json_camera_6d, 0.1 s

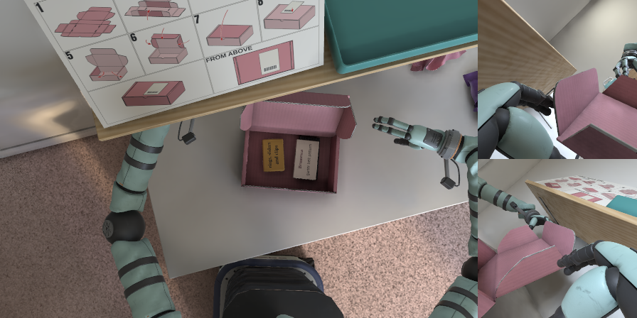R 340 -59 1037, -63 -17 76, -68 -35 -64, 81, tips 13 -10 103, 18 89 104, 3 89 105. L 28 -142 1000, 74 -7 67, -62 30 72, 81, tips 13 10 103, 18 -89 104, 4 -90 106. Base. Camera 1184, 0 -9 -100
{"right": {"position": [0.340, -0.059, 1.037], "rotation": [-0.378, 0.920, -0.105, -0.681, -0.353, -0.642], "gripper": 0.081, "thumb": [0.013, -0.010, 0.103], "index": [0.018, 0.089, 0.104], "middle": [0.003, 0.089, 0.105]}, "left": {"position": [0.028, -0.142, 1.000], "rotation": [0.254, 0.950, -0.180, -0.624, 0.303, 0.721], "gripper": 0.081, "thumb": [0.013, 0.010, 0.103], "index": [0.018, -0.089, 0.104], "middle": [0.004, -0.090, 0.106]}, "base": [0.000, 0.000, 0.000]}

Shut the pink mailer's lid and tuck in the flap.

{"right": {"position": [0.341, -0.087, 1.022], "rotation": [-0.397, 0.903, -0.162, -0.599, -0.389, -0.700], "gripper": 0.081, "thumb": [0.013, -0.011, 0.104], "index": [0.018, 0.089, 0.104], "middle": [0.003, 0.089, 0.105]}, "left": {"position": [0.028, -0.142, 1.000], "rotation": [0.253, 0.950, -0.180, -0.623, 0.303, 0.721], "gripper": 0.081, "thumb": [0.013, 0.010, 0.104], "index": [0.018, -0.089, 0.105], "middle": [0.004, -0.090, 0.106]}, "base": [0.000, 0.000, 0.000]}
